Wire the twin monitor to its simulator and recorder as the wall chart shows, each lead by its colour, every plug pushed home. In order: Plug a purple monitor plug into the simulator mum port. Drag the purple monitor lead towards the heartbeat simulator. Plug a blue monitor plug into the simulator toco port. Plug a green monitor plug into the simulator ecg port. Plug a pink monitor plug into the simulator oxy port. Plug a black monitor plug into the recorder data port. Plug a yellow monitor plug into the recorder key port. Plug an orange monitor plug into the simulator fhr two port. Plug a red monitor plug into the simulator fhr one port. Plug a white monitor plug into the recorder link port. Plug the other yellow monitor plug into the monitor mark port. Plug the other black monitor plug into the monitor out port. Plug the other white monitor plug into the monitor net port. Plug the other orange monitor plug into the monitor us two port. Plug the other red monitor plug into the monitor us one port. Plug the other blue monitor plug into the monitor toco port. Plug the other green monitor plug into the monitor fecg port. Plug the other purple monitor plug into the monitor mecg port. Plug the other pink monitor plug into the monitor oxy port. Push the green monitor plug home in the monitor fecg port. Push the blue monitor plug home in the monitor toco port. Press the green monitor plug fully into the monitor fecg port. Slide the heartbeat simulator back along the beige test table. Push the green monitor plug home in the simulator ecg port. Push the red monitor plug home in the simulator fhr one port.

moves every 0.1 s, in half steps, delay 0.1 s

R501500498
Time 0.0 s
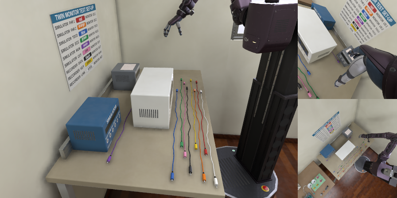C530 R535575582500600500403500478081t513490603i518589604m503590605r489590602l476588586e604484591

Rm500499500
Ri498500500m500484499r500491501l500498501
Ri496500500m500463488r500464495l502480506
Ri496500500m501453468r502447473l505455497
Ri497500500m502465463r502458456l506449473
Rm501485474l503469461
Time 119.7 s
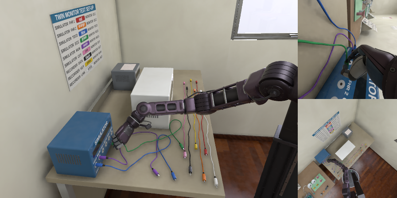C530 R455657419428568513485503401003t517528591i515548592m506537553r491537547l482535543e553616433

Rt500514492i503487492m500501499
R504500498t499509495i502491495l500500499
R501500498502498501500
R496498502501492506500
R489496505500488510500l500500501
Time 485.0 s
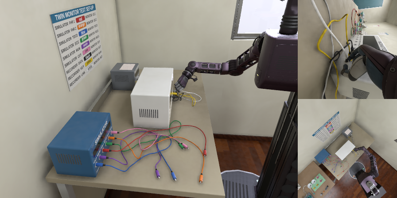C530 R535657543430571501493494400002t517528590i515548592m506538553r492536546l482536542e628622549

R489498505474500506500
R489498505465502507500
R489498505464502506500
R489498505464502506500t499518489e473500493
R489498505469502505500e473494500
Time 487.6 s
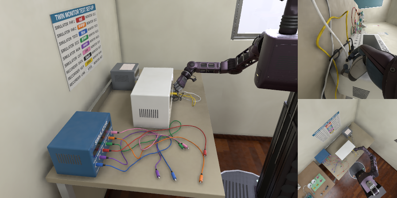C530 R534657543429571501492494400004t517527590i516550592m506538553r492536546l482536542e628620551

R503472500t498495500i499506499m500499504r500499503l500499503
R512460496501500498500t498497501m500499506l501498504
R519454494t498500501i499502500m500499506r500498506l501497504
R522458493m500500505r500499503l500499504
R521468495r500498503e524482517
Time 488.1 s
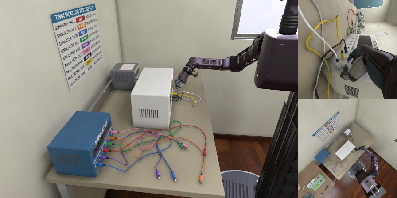C530 R537648543430571502492495400010t514523591i514555591m506536560r492534552l482533547e632617555

R513484495m500500502r500499503l500500502
R505494496
hold
Rr500500501l500500501
R501498496t500499500i500501500
R501498481
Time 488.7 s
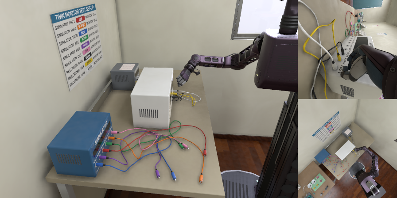C530 R538646542430571501492494400010t514523591i514555592m506536562r492533555l482533550e634615556

R504500463i500501500
R505500445
R507500429
R508498410
R509498398
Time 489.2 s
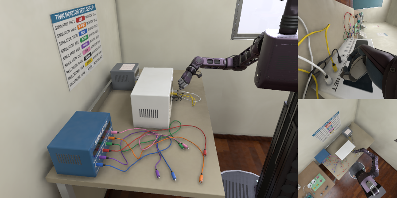C530 R540646528430571502492495400011t514523591i514556592m506536562r492533555l482533550e636618554

R509500394
R509500401
R507498414
R508498427
R505500445
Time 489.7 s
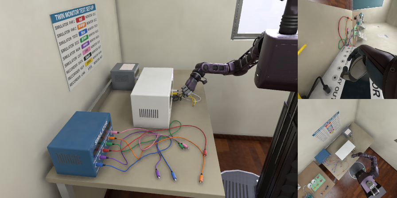C530 R542646504430571502492495400011t514523591i514556592m506536562r492533555l482533550e634624548

R503500461
R502500480m500500501
hold
R500500497
hold
hold
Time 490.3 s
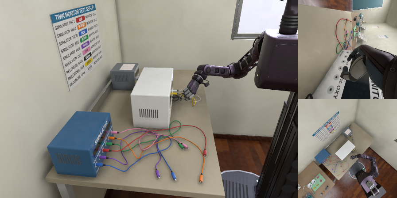C530 R543646499430571501492494400011t514523591i514556592m506536563r492533555l482533550e633626546

hold
B500500503
B500501510
B500503522
B501505534
B501507544
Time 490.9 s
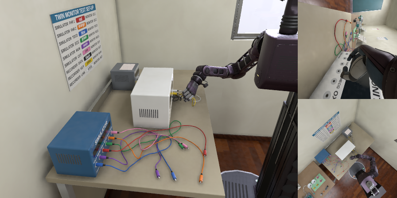C530 R540646492430571497498494400011t514523591i514556592m506536563r492533555l482533550e627626544

B501508554
B500509563
B500510569
B500511575
B501511578
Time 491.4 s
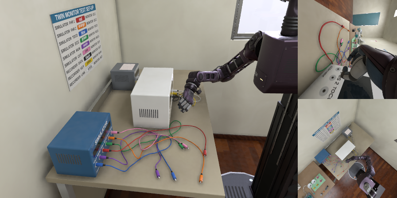C530 R531646462432571481521494402011t514523591i514556592m506536563r492533555l482533550e605626533

B501512581
B501512581
B500511579
B500511575
B500510569
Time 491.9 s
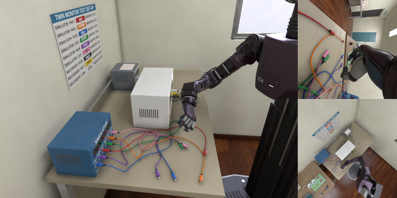C530 R531646423441571463548494413011t514523591i514556592m506536563r492533555l482533550e581626512

B501509562
B501508555
B500506545
B500505534
B500503522
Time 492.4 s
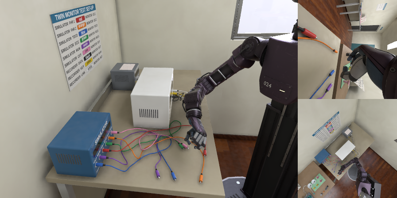C530 R537646399449571452564494423011t514523591i514556592m506536563r492533555l482533550e569626496

B500502510
hold
hold
R505504486499490502500
R508510471499478504500
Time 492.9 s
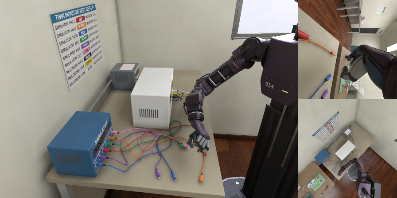C530 R538646396450571450567494426011t514523591i514556592m506536563r492533555l482533550e568626493

R513514458498466506500
R513516450497458508500
R514516449497456508500
R513516450499460509500
R512514459498468506500
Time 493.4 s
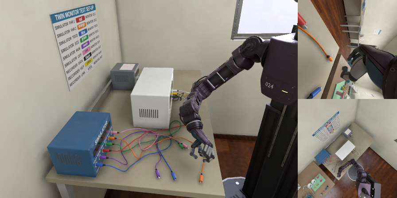C530 R542650384466567434588498453011t514523591i514556592m506536563r492533555l482533550e562626481

R508510471499476504500
R506504485500486503500
hold
R503500500500500500500
hold
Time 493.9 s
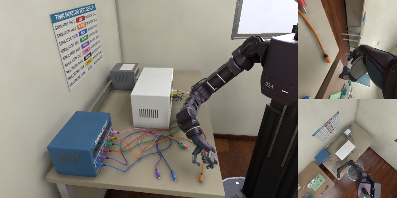C530 R543651380472566430593500463011t514523591i514556592m506536563r492533555l482533550e560625476

R502502501
R500514500
R500530500
R502546501
R500554503
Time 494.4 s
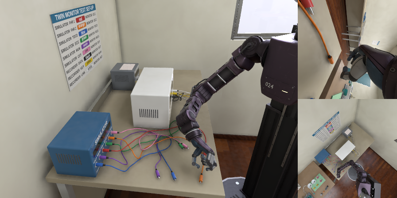C530 R543657380472566430593500463011t514523591i514556592m506536563r492533555l482533550e562627476

R500550503
R502542501
R502534501
R503528500
R501516498
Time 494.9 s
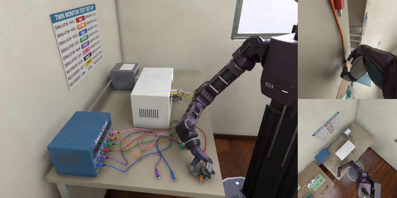C530 R543668381472566430593500463011t514523591i514556592m506536563r492533555l482533550e565630475

hold
hold
Rt501505500i501495500
hold
hold
Ri500495500
